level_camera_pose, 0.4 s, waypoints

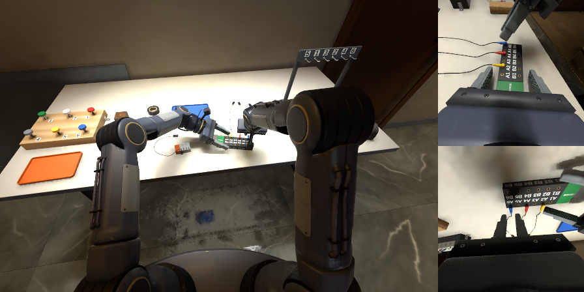R 133 570 564, 6 87 50, -99 0 12, 18. L 34 605 558, 86 50 -10, -12 0 -99, 80. Camera 632, 0 76 65, 100 0 0
R533643391506587550401500512018 L508651389586550490488500401080

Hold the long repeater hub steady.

L509654389
